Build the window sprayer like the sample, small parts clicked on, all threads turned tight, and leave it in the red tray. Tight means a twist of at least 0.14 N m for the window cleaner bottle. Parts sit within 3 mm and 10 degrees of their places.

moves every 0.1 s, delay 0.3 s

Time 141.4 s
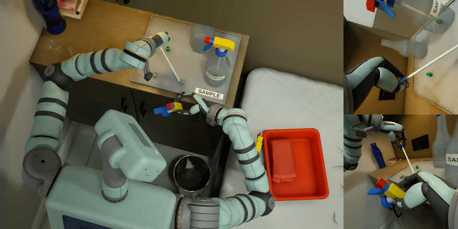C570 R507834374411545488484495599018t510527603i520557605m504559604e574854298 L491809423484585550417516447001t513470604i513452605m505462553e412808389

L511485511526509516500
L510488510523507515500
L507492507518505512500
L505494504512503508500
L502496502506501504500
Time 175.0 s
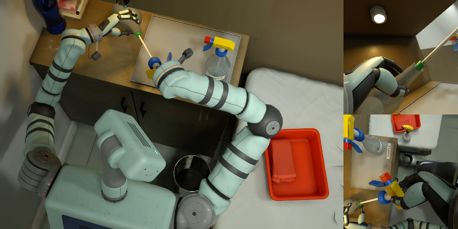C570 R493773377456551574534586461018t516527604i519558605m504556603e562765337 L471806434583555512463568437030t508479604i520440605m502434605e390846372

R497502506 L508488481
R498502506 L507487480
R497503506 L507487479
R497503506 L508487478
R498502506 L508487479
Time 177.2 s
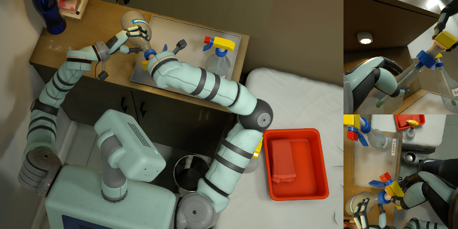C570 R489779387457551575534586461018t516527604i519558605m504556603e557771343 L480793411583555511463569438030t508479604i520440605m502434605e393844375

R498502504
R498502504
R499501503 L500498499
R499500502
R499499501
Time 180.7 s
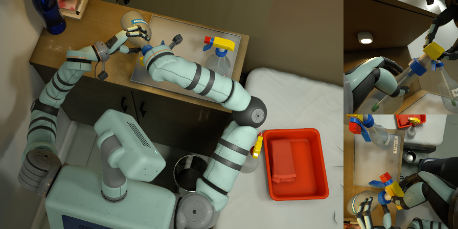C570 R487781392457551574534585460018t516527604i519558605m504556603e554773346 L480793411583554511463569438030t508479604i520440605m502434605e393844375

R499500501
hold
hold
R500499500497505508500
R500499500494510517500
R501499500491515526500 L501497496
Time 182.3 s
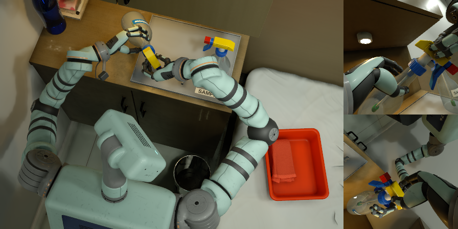C570 R489781392460536584419530449018t516527604i519558605m504556603e569801342 L480793410583554511463569438030t507479604i520440605m502434605e393844375

R500500500486521538500e493543492
R499500499487521537500
R498500499487521536500e469549503
R499500499487521537500
R499499499487521538500
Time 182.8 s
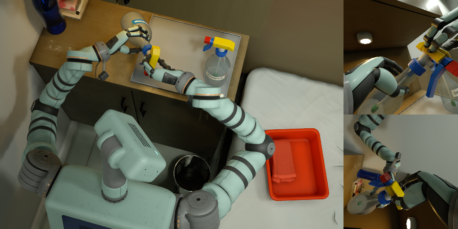C570 R489782392471535589410457488018t516527604i519558605m504556603e570823336 L480793410583555511463569438030t507479604i520440605m502434605e393844375

R499498499486522538500e432540507
R499499499486522537500e432528506 L500498497
R499500499486522537500e448512506
R499500499486521536500e461499509
R499499499489517529500e471494509
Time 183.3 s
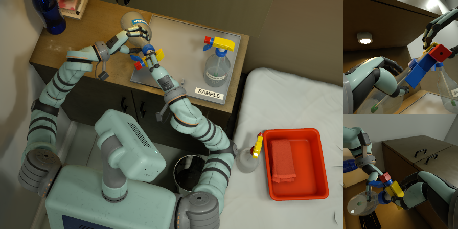C570 R489782392479542588463413533018t516527604i519558605m504556603e545846339 L480793411583554511463569438030t507479604i520440605m502434605e393844375

R499498499492513521500e480493507
R500498499496507511500
R500499499499503504500
hold
hold
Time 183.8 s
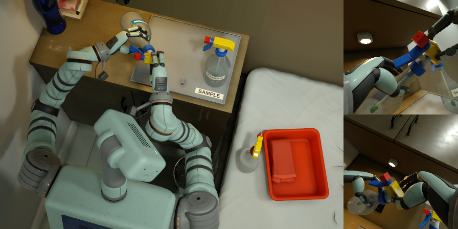C570 R489783391482550585523418553018t516527604i519558605m504556603e523847343 L480793410583554511463569438030t507479604i520440605m502434605e393844375

R500498499t500523491i499488497m500490496e507498502
Rt500508498i500496499m500496499e510497502
Rt500499500i500501500m500501500
R500498498i500502500
R501497495t500499499i500502500m500502500e505499501
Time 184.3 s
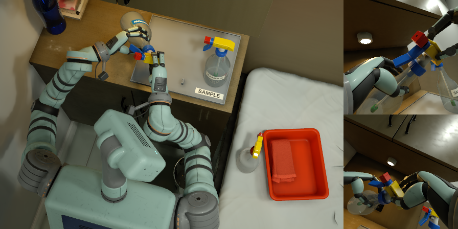C570 R489783391482550585525419553018t516526604i519558605m503556603e523846344 L480793410583554511463569438030t507479604i520440605m502434605e393844375

R503495492500499500500t500499499i500503500m500502500e507496503
R505493490501498498500t499494500i500505500m500506501e511495503
R505492489502496495500t498486500i499509500m500511501e518494502
R504492490506491487500t497486500i499506500m500509501
R503494492509485479500t498492500i499502500m500504501
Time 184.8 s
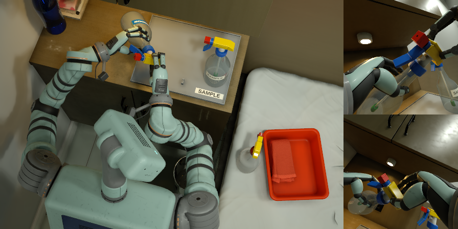C570 R489782389481550585524419553025t516523604i519562605m503559603e524845345 L480793410583554511463569438030t508479604i520440605m502434605e393844375

R503496495511479471500i499500500
R502497497513474464500t499501501
R501497498513472461500
R500497498512471460500e564453472
R499497498511472459500
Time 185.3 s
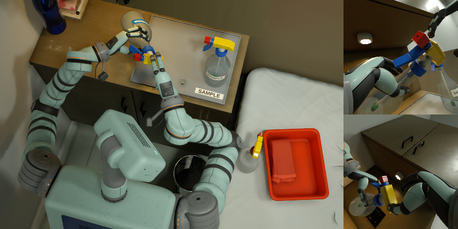C570 R491779386477545586477411540045t514510604i518568605m503568605e548838343 L480793410583554511463569438030t507479604i520440605m502434605e393844375

R500497500512473459500e532443483
R501496500514474459500
R500496499516474457500e498463507
R500497499516474456500e487468517
R499498498516474455500
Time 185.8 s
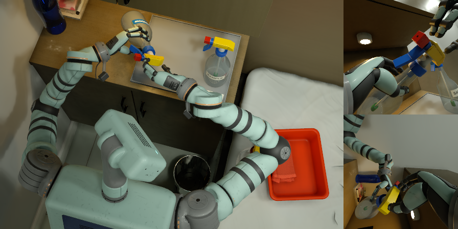C570 R490779386469547583411455492044t513511605i518568605m503568605e579811330 L480793410583554511463569438030t507479604i520440605m502434605e393844375

R498498498517474455500
R499497498517474456500
R499498499515477460500
R499499500513482466500
R500499500507490480500
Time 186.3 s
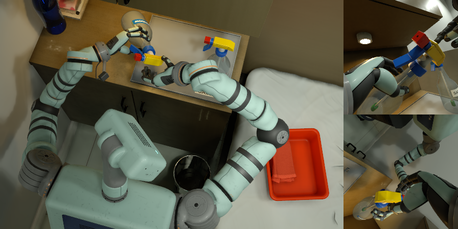C570 R490779386468547582426542447044t513511605i518568605m503568605e573790337 L480793410583554511463569438030t507479604i520440605m502434605e393844375

R500499499502497494500
hold
hold
R499500502 L499498499499500500500
R497503506501500500500 L498498498
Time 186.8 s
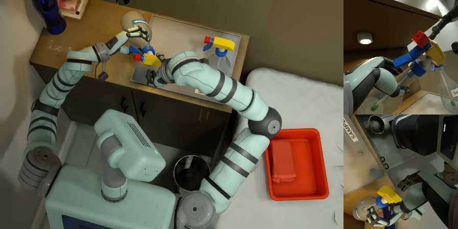C570 R490779386468547582463574443044t513511605i518568605m503568605e566778341 L480793410583554511463569438030t507479604i520440605m502434605e393844375

R497504508
R497504508
R497503507
R497501504
R498500501
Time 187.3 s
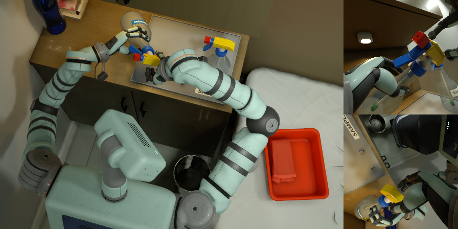C570 R489781389468547582463574444044t513511605i518568605m503568605e564780342 L480793410583554510463568437030t507479604i520440605m502434605e393844375

hold
R500498499
L500498499
Rt500508499i500494500m500494500
Rt499517500i501493501m499492502
Rt501526496i501484497m500485495
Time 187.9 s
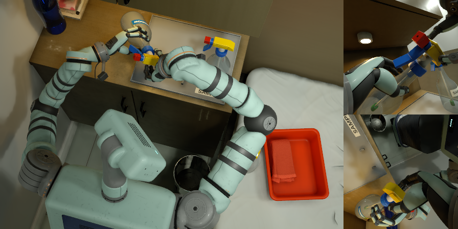C570 R488782391468547582463574444044t513511605i518568605m503568605e563781343 L480793410583554510463569437030t507479604i520440605m502434605e393844375

Rt503528491i500484497m500485495
Rt505528488i499485496m501485494
Rt504529486i499485495m501486493
Rt503529485
hold
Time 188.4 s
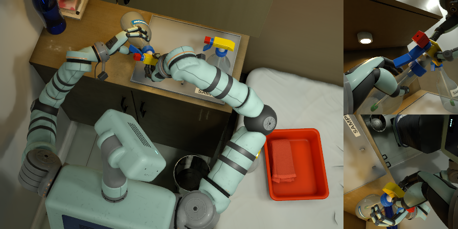C570 R488782391468546582463574444019t513527604i519558605m503558604e563781343 L480793410583554510463568437030t507479604i520440605m502434605e393844375

Rt502529485
Rt501529485
hold
hold
hold
R500498498497504508500
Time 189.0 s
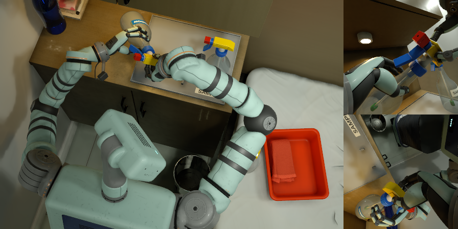C570 R488782391468546582463574444018t513528604i520558605m503558604e563781344 L480793410583554510463569437030t507479604i520440605m502434605e393844375

R501498499493510517500 L500498499
R501498499489515527500 L500498499499499500500
R501498500487519534500
R501499500486521537500
R501499500486521537500
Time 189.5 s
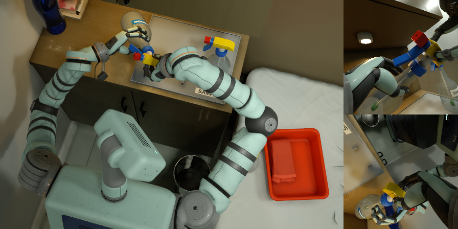C570 R488782392468547582450565443018t511528603i520558605m503559604e565784343 L480793410583554510463569437030t507479604i520440605m502434605e393844375

R501499500486521537500
R500499500486521538500
R500500500486521538500e508536488
R500500500486521537500
R499501499486521537500e493541497
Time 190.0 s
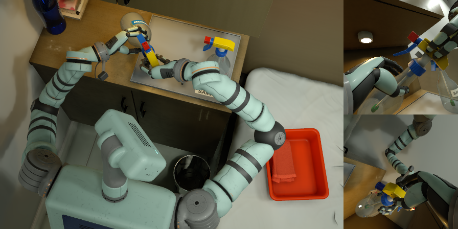C570 R489782392468548582407500464018t511528603i520558605m504559604e574801337 L480793410583555510464568436030t508479604i520440605m502434605e393844375

R498500499487521536500
R498500500487522537500e465555510
R498499500486522537500 L499497499
R499499500486522537500e441550514
R499499499486523538500
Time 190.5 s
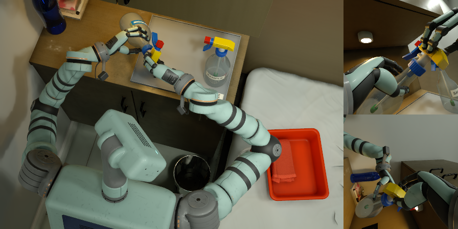C570 R489782392467548582427432510018t511528603i520558605m504559603e573821334 L480793410583555510464568436030t508479604i520439605m502434605e393844375

R499499499486523537500
R498499499486522535500e437516510
R498499499488518529500e461501509
R499499499492513520500e478495507
R499499499496507510500
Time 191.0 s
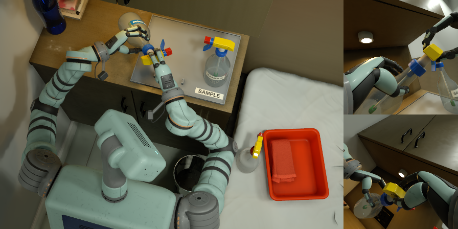C570 R489782392467546582500413549018t510528603i520557604m504559604e540846341 L480793410583555510464568436030t508479604i520439605m502434605e393843375

R500499499498503503500
Re503499501
hold
hold
Rt505522491i499489497m500488496
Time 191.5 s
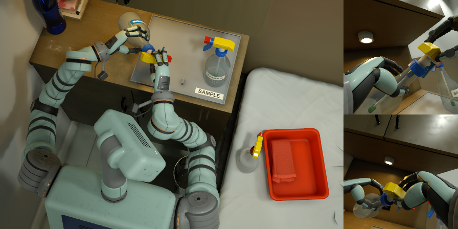C570 R488783392468547582538427556018t510528603i520557604m504559604e527846344 L479793410583555510464568436030t508479604i520439605m502434605e393843375

Rt502508498i500496499m500496499e510497501
Rt500499500i500501500m500501500
R501498498t499499500i500501500
R502496495t499499500i500502500m500502500e505498500
R502494492t500499500i500502500m500502500e507496502
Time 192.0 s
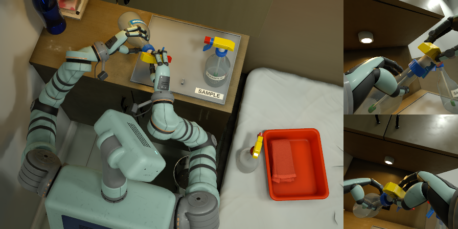C570 R488783392468547582538426556019t511527604i520558605m503559604e528844344 L479793410583554511464568436030t508479604i520439605m502434605e393843375

R504493490501499498500t500494499i500506500m500506500
R504493489503496494500t501485500i499509501m500509501
R503493490506491485500t502487500m500507501e528497497
R503494492509486475500t502492501i498503501m500503501e550490492
R503496495513480465500i499500500m500499501e574480484
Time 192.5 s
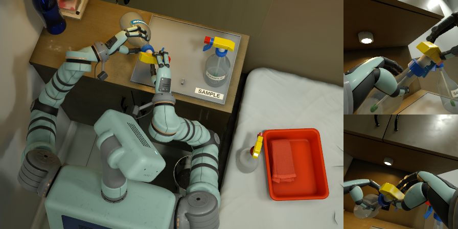C570 R489781390468547582536426556027t511523604i520561605m504563604e530843345 L479793410583554510464568436030t508479604i520440605m502434605e393843375

R502497497516476458500m500498500
R501497498517474456500
R500497498517473455500i499500500e561451470
R500498498517473455500
R500497499516473456500e530442481
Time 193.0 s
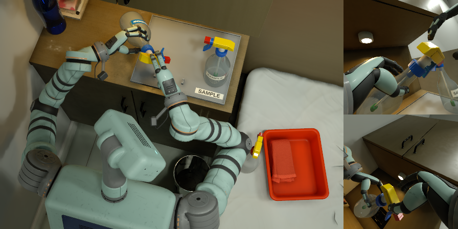C570 R490780387469547583476412541045t513511605i518568606m503568605e559833340 L480793410583554510464568436030t507479604i520440605m502434605e393844375

R501496500516474456500
R500496499517474456500e497463508
R499498499517473456500e486471518
R499498499517473455500
R499497498517474455500
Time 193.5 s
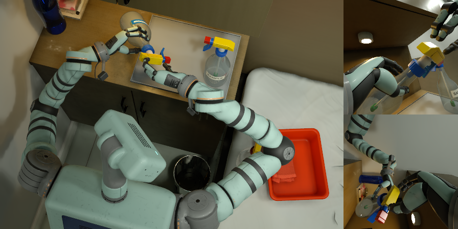C570 R491779387469548582408463487044t513511605i517568606m503568605e581804329 L480792410583554511464568436030t507479604i520440605m502434605e393843375

R498498497516475456500
R499499499515477460500
R500499500513481466500
R500499500507490480500
hold
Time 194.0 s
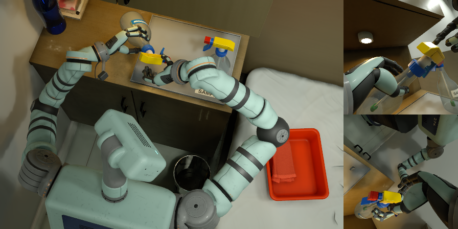C570 R491779386468547582433549445044t513511605i517568606m503568605e571785338 L480793410583554511464568436030t507479604i520440605m502434605e393843375

hold
hold
R498501502502498496500 L501499500501501500500
R496504505504497493500
R495505507503498495500 L500499500
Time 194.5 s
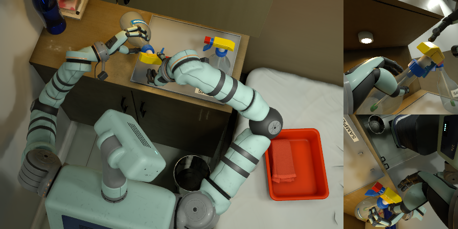C570 R490779387468548582463573443044t513511605i517568606m503568605e566777340 L480793410583554510464568436030t507479604i520440605m502434605e393843375

R496504507
R497503506
R498502504
hold
hold
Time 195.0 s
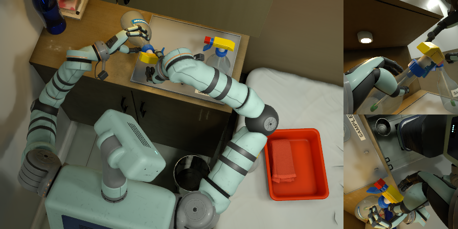C570 R489782390469547583470578445044t513511605i517568606m503568605e563778342 L480793411583554510463568437030t507479604i520440605m502434605e393843375

R500498499
hold
Rt500508500i500494500m500494500
Rt499517500i501492501m499492502
Rt501525496i501484497m500485495
Rt503529491i501484497m500485495
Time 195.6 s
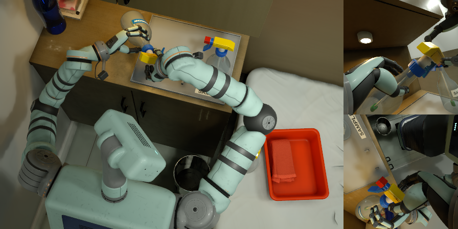C570 R488782392469547583470578445044t513511605i517567606m503567605e562779343 L480793411583554510463568437030t507479604i520440605m502434605e393843375

Rt505529487i500484495m501485493
Rt504529486i499485495m501486493
Rt503529485
hold
Rt502529485
